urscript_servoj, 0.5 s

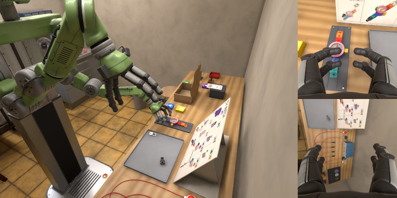R joints -9 56 61 18 127 142 129, 694 -92 486, 41 11 -90, 90 8 42, 126, tips 18 -74 147, 18 74 147, -18 74 147, -18 -74 147. L joints 21 -21 67 48 32 -60 83, 624 351 60, 70 5 -71, 6 -100 0, 27, tips 18 21 131, 18 -21 131, -18 -21 131, -18 22 131. Torso joints 721. Base. Camera 933 -437 748, -41 74 -53, 89 46 -5
servoj([-0.1486, 0.9816, 1.0660, 0.3163, 2.2222, 2.4829, 2.2465]) # right
rq_move(0) # right
set_thumb([0.018, -0.074, 0.147]) # right
set_index([0.018, 0.074, 0.147]) # right
set_middle([-0.018, 0.074, 0.147]) # right
set_ring([-0.018, -0.074, 0.147]) # right
servoj([0.3671, -0.3742, 1.1726, 0.8312, 0.5501, -1.0397, 1.4567]) # left
rq_move(201) # left
set_thumb([0.018, 0.021, 0.131]) # left
set_index([0.018, -0.021, 0.131]) # left
set_middle([-0.018, -0.021, 0.131]) # left
set_ring([-0.018, 0.022, 0.131]) # left
set_torso([0.721])
set_base([0.000, 0.000, 0.0000])

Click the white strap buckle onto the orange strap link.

servoj([0.0444, -0.5550, 1.3002, 0.8781, 0.1711, -1.1446, 2.1185]) # left
set_index([0.018, -0.021, 0.130]) # left
set_ring([-0.018, 0.021, 0.131]) # left
set_base([0.000, 0.000, 0.0003])
